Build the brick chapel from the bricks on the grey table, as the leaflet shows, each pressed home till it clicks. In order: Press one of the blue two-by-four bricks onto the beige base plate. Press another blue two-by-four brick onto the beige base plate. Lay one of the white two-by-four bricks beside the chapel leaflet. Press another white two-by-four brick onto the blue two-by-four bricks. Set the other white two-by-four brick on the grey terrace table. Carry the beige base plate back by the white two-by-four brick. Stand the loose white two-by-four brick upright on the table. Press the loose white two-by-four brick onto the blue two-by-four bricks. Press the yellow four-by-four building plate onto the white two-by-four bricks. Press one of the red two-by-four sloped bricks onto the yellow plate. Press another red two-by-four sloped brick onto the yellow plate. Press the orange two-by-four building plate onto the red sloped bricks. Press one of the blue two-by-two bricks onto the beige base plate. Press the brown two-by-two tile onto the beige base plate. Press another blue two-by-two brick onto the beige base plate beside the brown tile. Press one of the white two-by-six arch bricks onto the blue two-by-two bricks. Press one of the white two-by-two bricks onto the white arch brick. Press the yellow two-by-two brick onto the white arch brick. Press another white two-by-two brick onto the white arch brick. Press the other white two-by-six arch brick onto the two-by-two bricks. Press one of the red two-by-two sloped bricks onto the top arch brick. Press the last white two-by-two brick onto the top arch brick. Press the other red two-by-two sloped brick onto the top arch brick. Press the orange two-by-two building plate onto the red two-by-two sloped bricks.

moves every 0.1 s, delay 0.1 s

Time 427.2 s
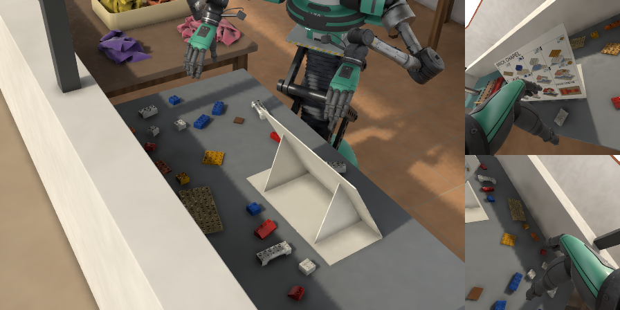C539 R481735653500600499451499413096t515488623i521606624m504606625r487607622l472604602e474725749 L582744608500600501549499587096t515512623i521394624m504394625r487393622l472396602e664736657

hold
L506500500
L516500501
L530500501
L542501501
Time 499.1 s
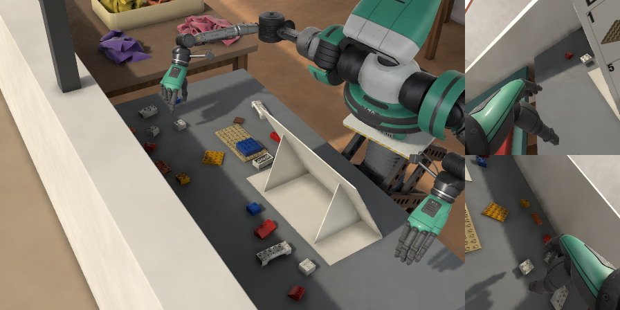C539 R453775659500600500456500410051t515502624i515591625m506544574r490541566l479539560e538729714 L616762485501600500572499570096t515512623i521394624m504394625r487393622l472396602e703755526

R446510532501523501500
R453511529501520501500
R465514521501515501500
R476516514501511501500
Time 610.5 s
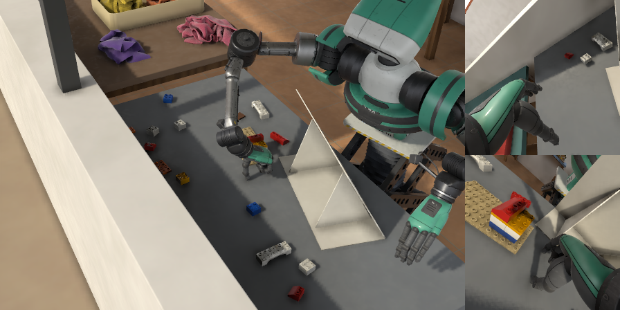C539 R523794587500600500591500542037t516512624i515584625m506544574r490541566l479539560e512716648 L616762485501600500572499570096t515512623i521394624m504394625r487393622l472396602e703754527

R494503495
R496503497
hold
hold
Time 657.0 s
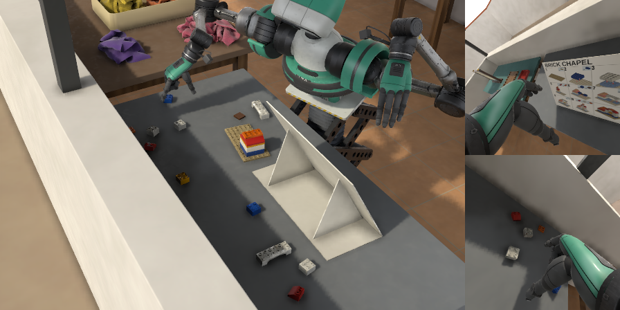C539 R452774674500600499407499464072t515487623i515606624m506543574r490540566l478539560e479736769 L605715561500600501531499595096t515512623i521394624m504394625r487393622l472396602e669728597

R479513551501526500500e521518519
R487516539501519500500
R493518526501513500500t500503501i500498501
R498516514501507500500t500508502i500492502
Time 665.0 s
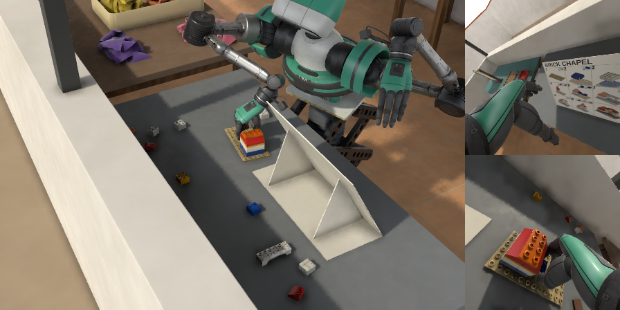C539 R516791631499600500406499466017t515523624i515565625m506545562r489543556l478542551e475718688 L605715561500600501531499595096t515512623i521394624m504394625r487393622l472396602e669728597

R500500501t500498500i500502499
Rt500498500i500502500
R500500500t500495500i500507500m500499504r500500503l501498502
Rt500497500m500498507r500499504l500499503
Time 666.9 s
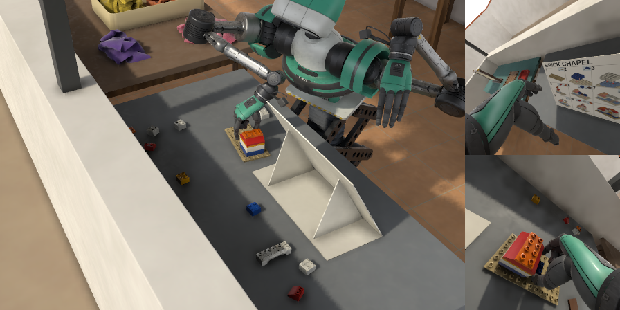C539 R516788631499600501406499466036t515512626i515584627m506544574r490540566l478539560e475717689 L605715561500600501531499595096t515512623i521394624m504394625r487393622l472396602e669728597

Rt500480497
hold
hold
hold
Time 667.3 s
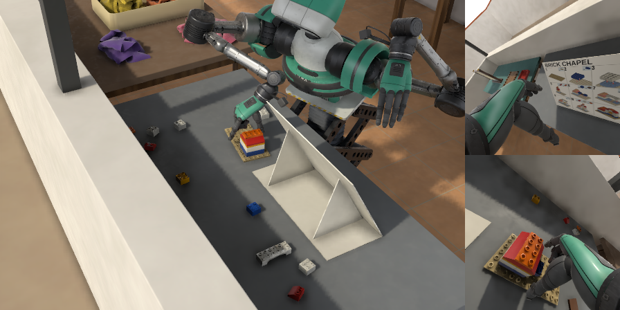C539 R516788631499600501406499466071t515489623i515605624m506544574r490540566l478539560e475717689 L605715561500600501531499595096t515512623i521394624m504394625r487393622l472396602e669728597

R499491503499502500500
R495483507499505500500t500502501i500493502
R487480517500513501500t500507501i500487501e499480516 Le500500500
R480486528500521500500t500511501i500484498e502471521
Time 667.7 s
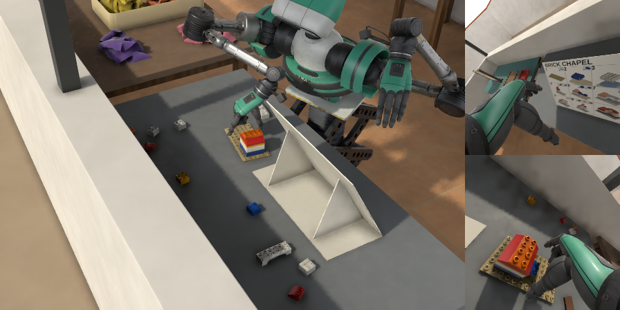C539 R514783633499600500405499470069t515489623i515602625m506544574r490540566l478539560e474715691 L605715560500600501531499595096t515512623i521394624m504394625r487393622l472396602e669728597

R478494536500527500500t500513501i500488495e504468523
R481502539500531500500i500490487e504477518
R492503534500533500500i501489485e508481506
R504501529500534500500t500501497i501491488e511482497
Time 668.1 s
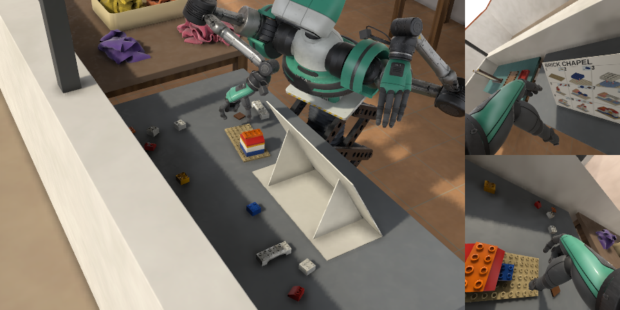C539 R506781648499600500400499508045t515504626i515583616m506544574r490540566l478539560e475704699 L605715561500600501531499595096t515512623i521394624m504394625r487393622l472396602e669728597

R508499530501534500500t501505493i501497494e507488498
R507500536501533500500t501509486i501498498e500497505
R505502538501530500500t501511484i500499500e496501510
R504506535501527500500t500509489i500499500
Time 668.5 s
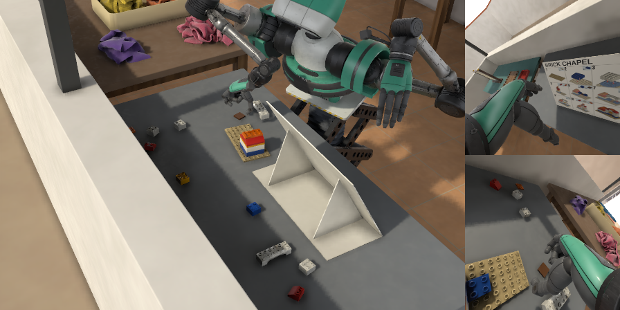C539 R509781661499600500414500552034t516511616i516576607m506544574r490540566l478539560e477700700 L605715560500600501531499595096t515512623i521394624m504394625r487393622l472396602e669728597

R503512528501521500500t499502502i500495499r500500499l501500499
R502516520501515500500t499497502i500499500l501500500
R501514511500508500500t500499499
R501510505t500506495i500496499m500500499r500500499l500501499
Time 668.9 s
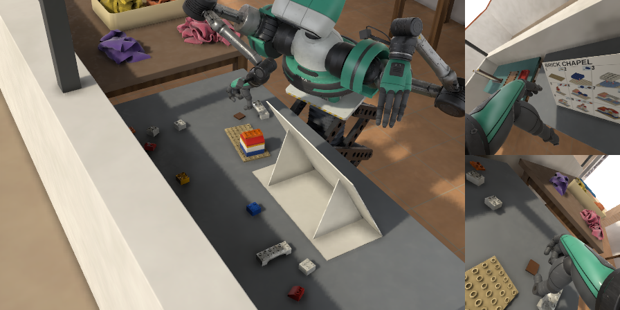C539 R510785671499600500431499573029t515514612i517573607m506544574r490540566l479539559e475702703 L605715561500600501531499595096t515512623i521394624m504394625r487393622l472396602e669728597

R501506502t500500497i500501500m500500501r500500501l500500501
Rt501502497i500502500l500500501
R500501500m500500501r500500501l500500501
hold
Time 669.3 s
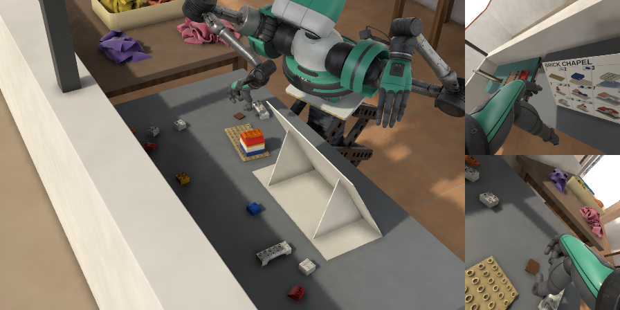C539 R510787672499600500432500573027t516517607i516574607m506544575r490540567l479539560e474703703 L605715561500600501531499595096t515512623i521394624m504394625r487393622l472396602e669728597

R500502500
R501511500
R502521501500500499500
R501525501
R500523500
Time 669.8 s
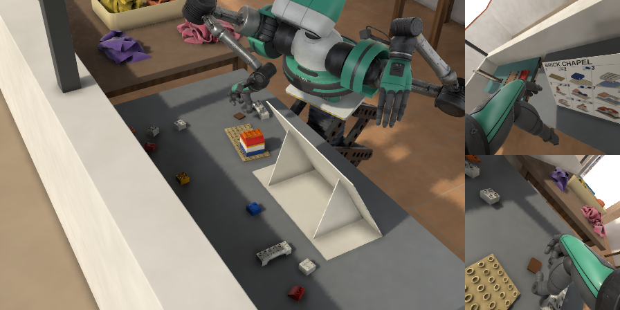C539 R510791672500600500432500573027t517518606i516575607m506544575r490540567l478539560e474705701 L605715561500600501531499595096t515512623i521394624m504394625r487393622l472396602e669728597

R500517500
R500511500
R500506500
R500504500
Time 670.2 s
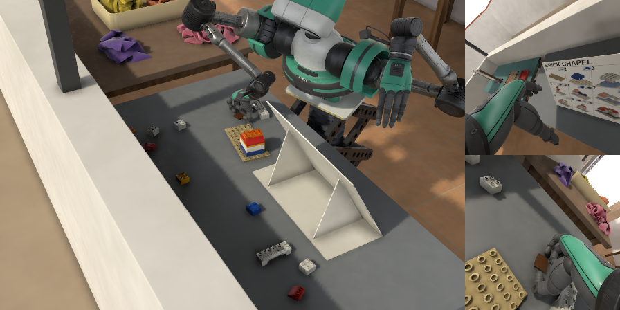C539 R511799672500600500432500573027t517518606i516575607m506544575r490540567l478539560e474709697 L605715561500600501531499595096t515512623i521394624m504394625r487393622l472396602e669728597

hold
hold
Rt500504500i500496500
R500501500
hold
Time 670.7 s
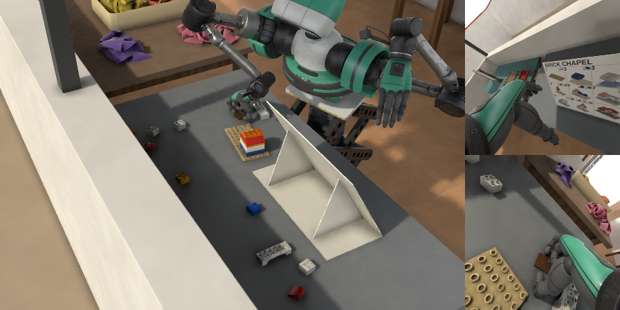C539 R510799672500600500432500573026t517518606i516575607m506544575r490540567l478539560e474709697 L605715561500600501531499595096t515512623i521394624m504394625r487393622l472396602e669728597

Rt500503500i500496501
Ri500496501
Ri500496501
Rt501503500i501495500
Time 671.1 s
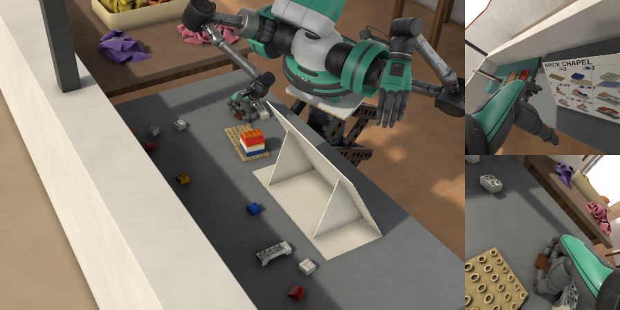C539 R510799672500600500432500573019t516523606i517570607m506544575r490540567l478539560e474709697 L605715561500600501531499595096t515512623i521394624m504394625r487393622l472396602e669728597

Rt501503500i501495500
Rt500501500i500499500
Rt500504498i501495498m500500498r500500497l501500498
Rt500509497i501491496m500500497
Rt501511496i502489495m500500497r500500497l501500497
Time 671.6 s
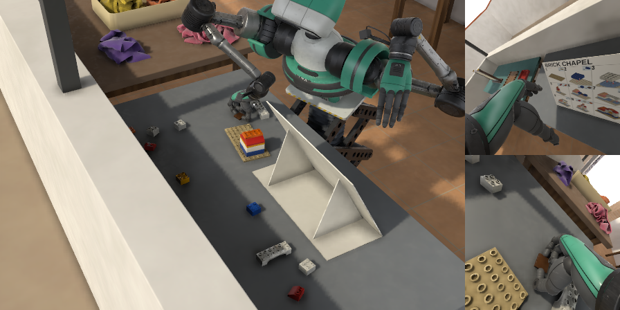C539 R510799672500600500432500573016t517525606i517567607m506544574r490540565l479539559e474709697 L605715561500600501531499595096t515512623i521394624m504394625r487393622l472396602e669728597

Rt501512496i502488495m500500497r500500497l501500497
Rm500500497r500500497
Rm500500497r500500497l500500498
Ri502487495m500500497r500500497l500500498
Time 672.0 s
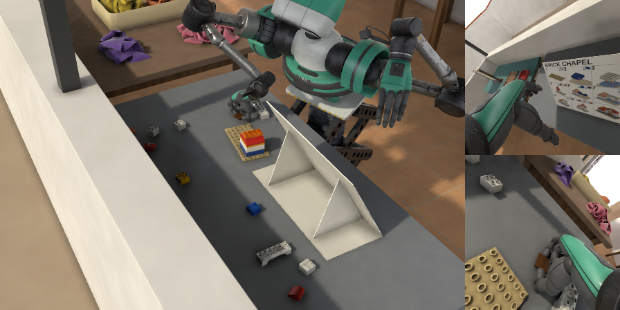C539 R511799671500600500432500573015t517525606i517567608m506544570r490540562l479539555e474709697 L605715561500600501531499595096t515512623i521394624m504394625r487393622l472396602e669728597

hold
R500499500m500500497r500501497l500501498
R500494500
R499487496500497500500m500500497r500501498l500501498e504488504
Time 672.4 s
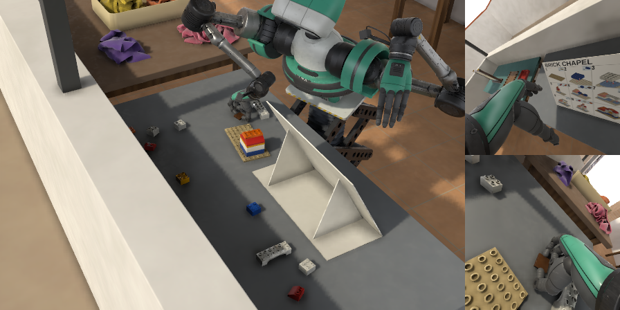C539 R511799671500600500432500573015t517525607i517567608m506544566r490540559l479540553e474709697 L605715561500600501531499595096t515512623i521394624m504394625r487393622l472396602e669728597

R497479490500492500500e506485505
R496476481500485500500m500501498r500501498l500501499
R494477473500478500500
R492481468500473500500
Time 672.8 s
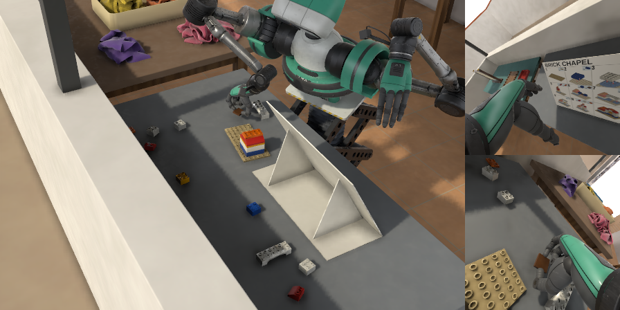C539 R509790666500600500422500562016t517525607i517567608m506544564r490541557l478541551e475704699 L605715561500600501531499595096t515512623i521394624m504394625r487393622l472396602e669727597

R491486466501470500500m500500499r500502499l500501499
R491489466500468500500
R490491469500467500500e501494507
R494494473499467500500e500494509
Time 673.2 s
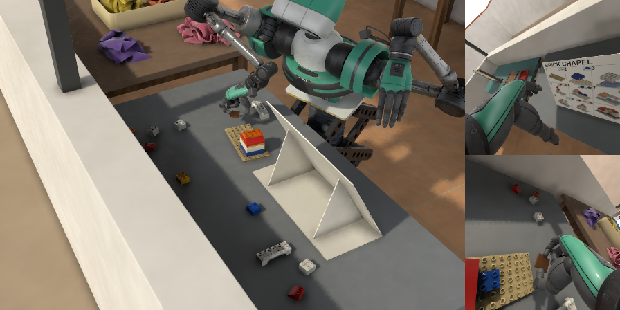C539 R506784652500600501403500524016t517525607i517567608m507545563r490543556l478542551e477702699 L605715560500600501531499595096t515512623i521394624m504394625r487393622l472396602e669727597

R501497477499468500500
R512504481499470500500
R521513485499474500500
R521518490499480500500
